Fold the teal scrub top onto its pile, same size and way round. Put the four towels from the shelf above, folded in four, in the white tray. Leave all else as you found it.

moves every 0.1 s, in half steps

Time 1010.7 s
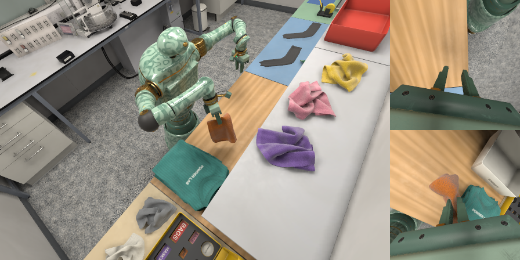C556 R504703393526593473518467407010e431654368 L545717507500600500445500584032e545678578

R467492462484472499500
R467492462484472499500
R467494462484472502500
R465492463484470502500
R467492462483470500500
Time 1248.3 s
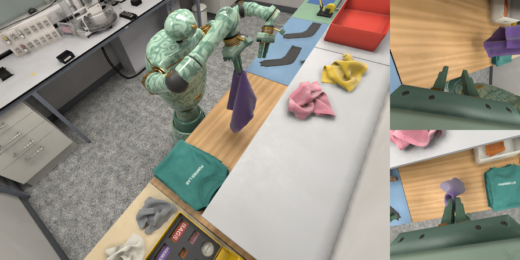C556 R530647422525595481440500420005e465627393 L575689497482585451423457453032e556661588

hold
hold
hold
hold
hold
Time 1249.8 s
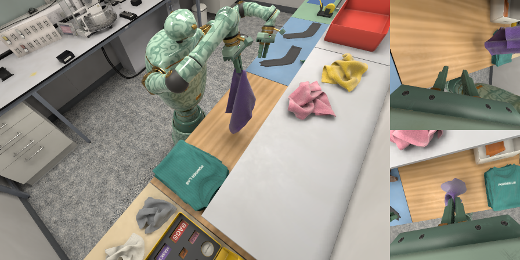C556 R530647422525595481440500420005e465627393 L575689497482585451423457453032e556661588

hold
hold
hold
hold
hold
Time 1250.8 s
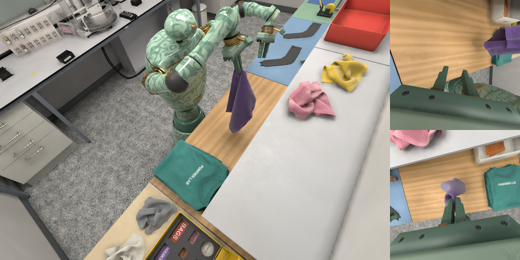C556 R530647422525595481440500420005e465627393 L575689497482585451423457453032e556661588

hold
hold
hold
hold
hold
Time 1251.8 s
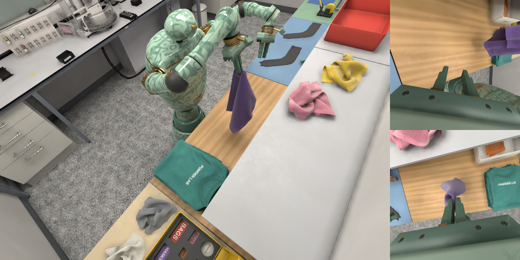C556 R530647422525595481440500420005e465627393 L575689497482585451423457453032e556661588

hold
hold
hold
hold
hold
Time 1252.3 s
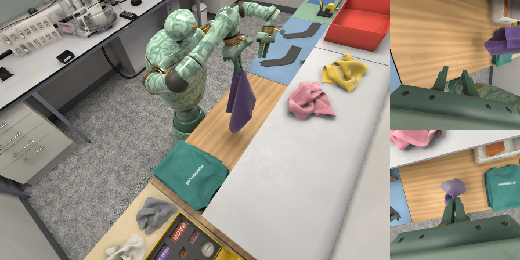C556 R530647422525595481440500420005e465627393 L575689497482585451423457453032e556661588

hold
hold
hold
hold
hold
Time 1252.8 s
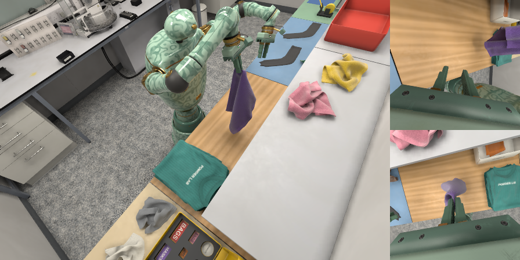C556 R530647422525595481440500420005e465627393 L575689497482585451423457453032e556661588

hold
hold
hold
hold
hold
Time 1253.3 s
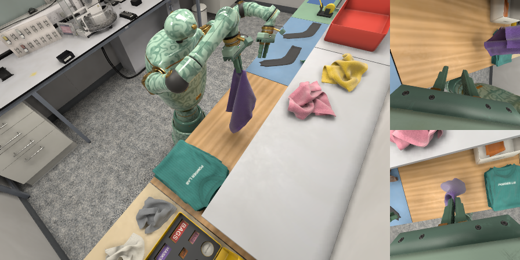C556 R530647422525595481440500420005e465627393 L575689497482585451423457453032e556661588

hold
hold
hold
hold
hold
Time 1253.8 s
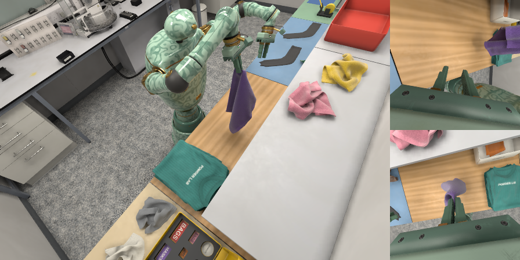C556 R530647422525595481440500420005e465627393 L575689497482585451423457453032e556661588

hold
hold
hold
hold
hold
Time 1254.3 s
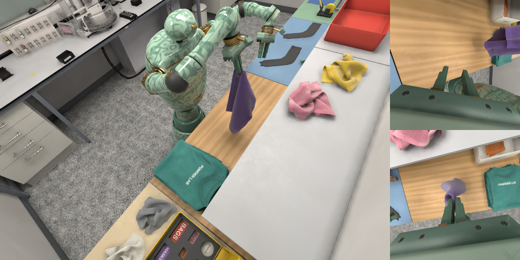C556 R530647422525595481440500420005e465627393 L575689497482585451423457453032e556661588

hold
hold
hold
hold
hold
R502498499503512498500 L493506488495502494538
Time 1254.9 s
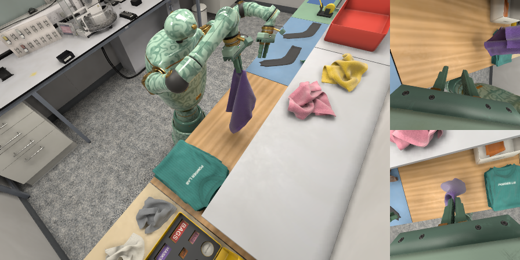C556 R530647422525595481440500420005e465627393 L575689497482585451423457453032e556661588

R504496495506524495500 L486512475492506489500
R505496494506530495500e498494504 L483516470489508488500
R505496494506530495500e498494504 L483516470490508490500
R504496495508528494500e500500500 L484516472490508490500
R505498494508528494500 L483516470489508488500
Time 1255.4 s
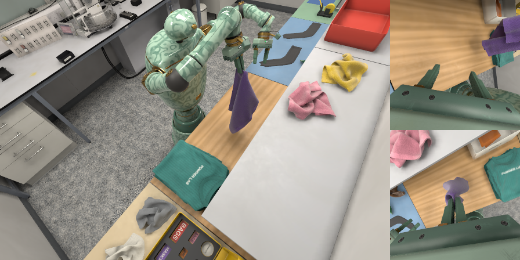C556 R532647420524595481423507437005e465626393 L571693490487583445416461462070e556662588

R504498492508528494500 L482516469489508488500
R504496495508530494500 L483516470489508488500
R504496495505530494500 L484516472489508488500
R505496494505528494500e498494504 L484516472489508488500
R505498494506528495500e498494504 L483514470490508490500
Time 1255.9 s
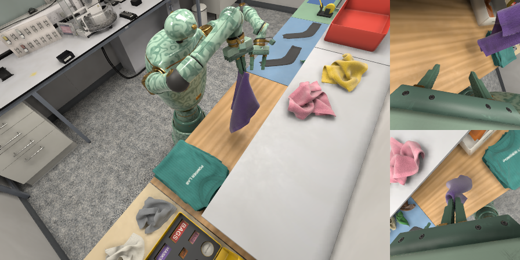C556 R533646418524595481409516462005e466627394 L567698481492578437409468473070e557663587

R505496494508528494500 L483514470490508490500
R505496494508528494500 L483516470489508488500
R504496495508528494500 L483516470489508488500
R505498496508530494500 L483514470489508488500
R504498495506530495500e498494504 L483514470489506488500
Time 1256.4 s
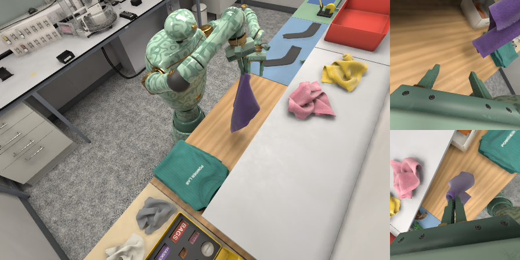C556 R535646417524595482403522488005e467627394 L562703473495572431405476482070e560665584

R504498495506528495500 L483516470489506488500e509498486
R504496495507528492500 L483516470490508490500
R504498495507528492500 L481514472490508490500
R505498494506528495500 L483516470489508488500
R504498495506528495500 L484514472489508488500
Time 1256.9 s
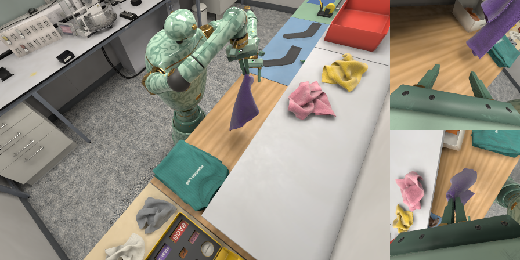C556 R536645415524595481404527512005e467627394 L559707466496566425402483490070e562665579

R504498495508530494500e498496501 L482514473489508488500
R504498495508530494500 L481514472490508487500
R504498495508528494500 L483516470490508487500
R504498495508528494500 L483516470490506490500
R505498494508528494500 L483514470490506490500
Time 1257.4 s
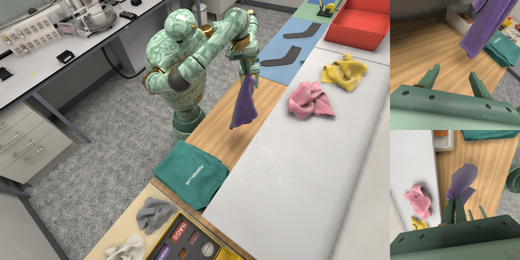C556 R537645413524595482414530541005e467627394 L554712457498559419400494498070e566668573

R504498495506528495500 L483514470489508488500
R504498495506528495500 L484514475490508490500
R502498496505518496500e498496501 L491508484492504493500
R500500500
hold
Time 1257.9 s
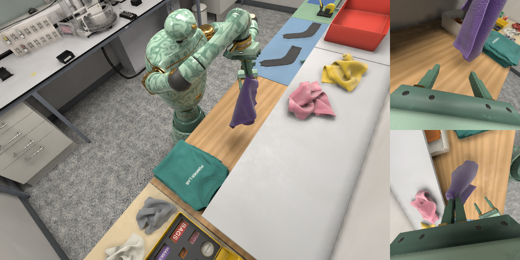C556 R538645412524595482422530554005e468627395 L551714453498554416400500503070e568673569

hold
L498500501
hold
hold
hold
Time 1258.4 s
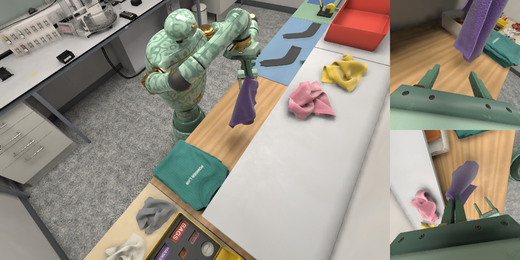C556 R538645412524595482422530554005e468627395 L551714453498554416400500503070e568673569

hold
hold
hold
hold
hold
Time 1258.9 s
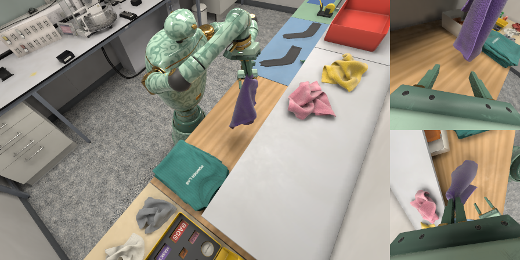C556 R538645412524595482422530554005e468627395 L551714453498554416400500503070e568673569

hold
hold
hold
hold
hold
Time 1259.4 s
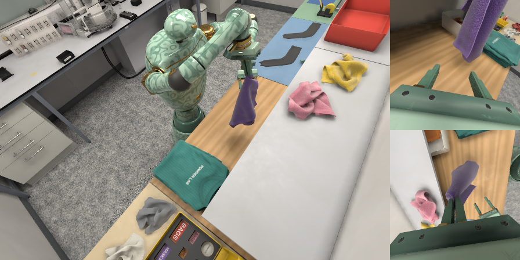C556 R538645412524595482422530554005e468627395 L551714453498554416400500503070e568673569

hold
hold
hold
hold
hold
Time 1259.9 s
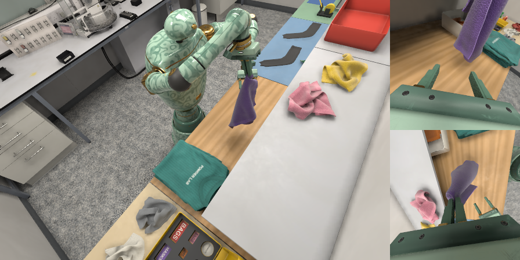C556 R538645412524595482422530554005e468627395 L551714453498554416400500503070e568673569

hold
hold
hold
hold
hold
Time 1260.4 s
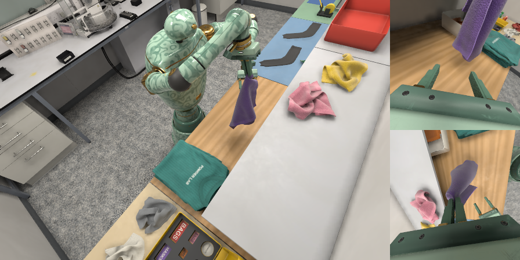C556 R538645412524595482422530554005e468627395 L551714453498554416400500503070e568673569

hold
hold
hold
hold
hold
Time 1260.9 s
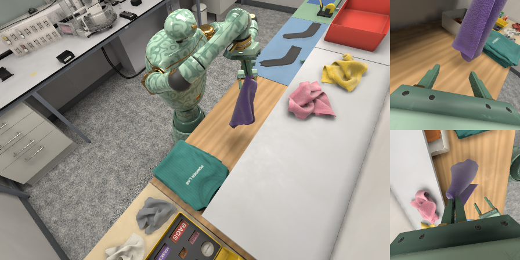C556 R538645412524595482422530554005e468627395 L551714453498554416400500503070e568673569

hold
hold
hold
hold
hold
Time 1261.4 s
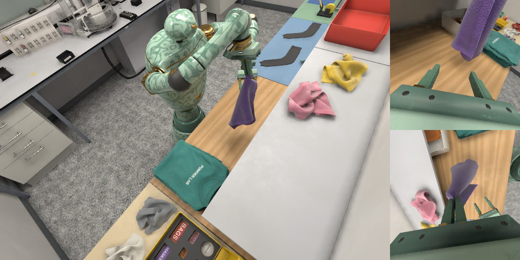C556 R538645412524595482422530554005e468627395 L551714453498554416400500503070e568673569

hold
hold
hold
hold
hold
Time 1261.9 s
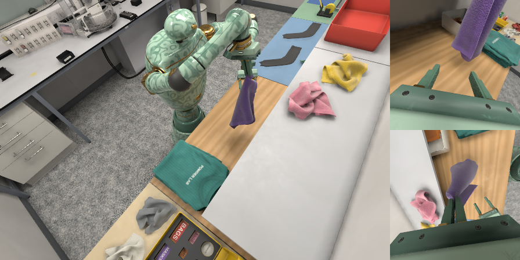C556 R538645412524595482422530554005e468627395 L551714453498554416400500503070e568673569

hold
hold
hold
hold
hold
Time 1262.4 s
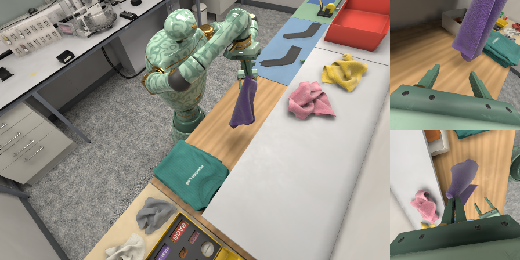C556 R538645412524595482422530554005e468627395 L551714453498554416400500503070e568673569

hold
hold
hold
L484500485500492500478
L468500467500484500500
L459498455497482500500
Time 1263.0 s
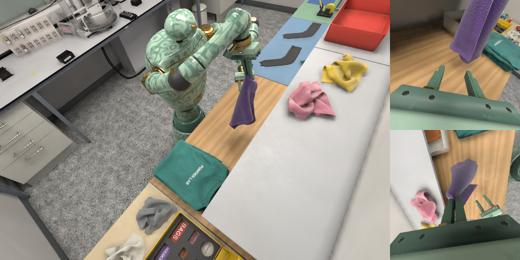C556 R538645412524595482422530554005e468627395 L547714448504554416400500496048e569676564

L461498457497482500500
L465500459497482500500
L471502457497482500500e509528418
L484510452494484499500e504528425
L499518448494486499500
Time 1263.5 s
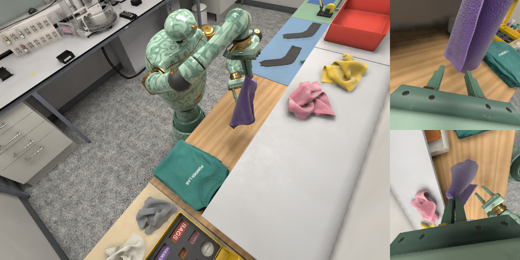C556 R538645412524595482422530554005e468627395 L540716436517552416402500480048e572684544

L506522448496486498500
L506518451496488498500
L502512469497492500500
hold
hold
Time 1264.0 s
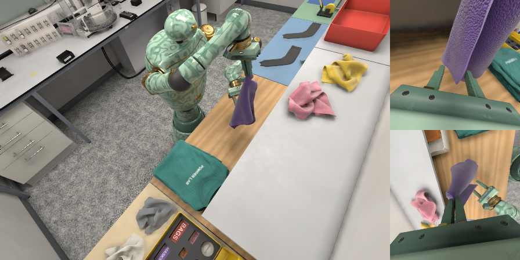C556 R538645412524595482422530554005e468627395 L541720428523550416404500473048e570690533

hold
hold
hold
hold
hold
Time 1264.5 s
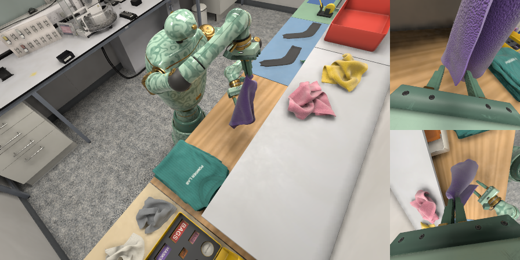C556 R538645412524595482422530554005e468627395 L541720428523550416404500473048e570690533

hold
hold
hold
hold
hold
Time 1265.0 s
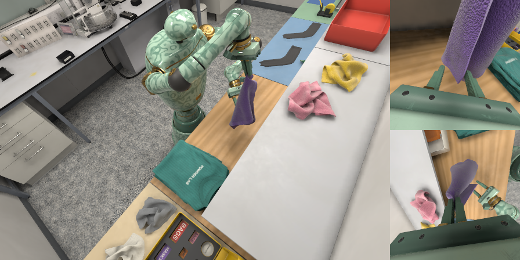C556 R538645412524595482422530554005e468627395 L541720428523550416404500473048e570690533

hold
hold
hold
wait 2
L500498500500500500460
L500498500500500500460
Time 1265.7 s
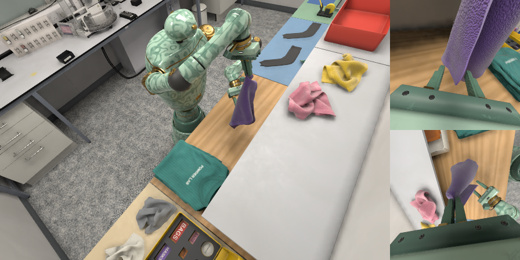C556 R538645412524595482422530554005e468627395 L541719428523550416404500473048e570690533

L500500500500500500460
hold
hold
L498498501500500500469
hold
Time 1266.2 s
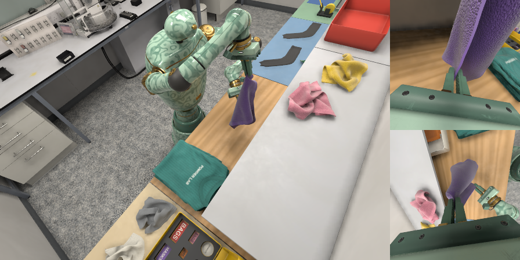C556 R538645412524595482422530554005e468627395 L542720428523550417404500473007e570690533

hold
hold
hold
hold
hold
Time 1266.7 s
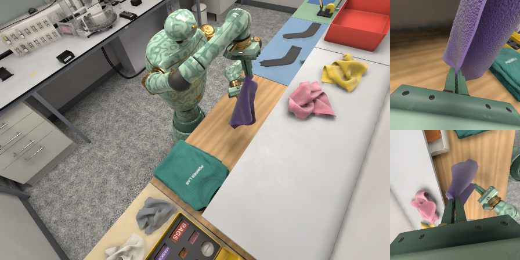C556 R538645412524595482422530554005e468627395 L542719428523550416404500473003e570690533

hold
hold
hold
hold
hold
